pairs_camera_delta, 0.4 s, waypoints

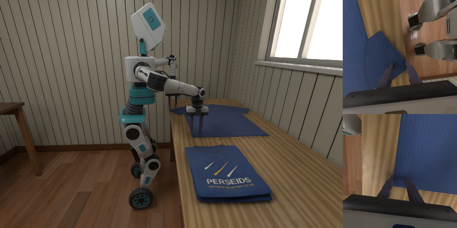R 156 112 1078, -1 94 35, 100 -1 5, 42. L 11 -54 1525, -1 94 35, -100 1 -5, 42. Base. Camera 507, 0 -94 -35

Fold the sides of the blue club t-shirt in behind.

R: position x=+2 y=+10 z=+2 | L: position x=+2 y=+8 z=+5
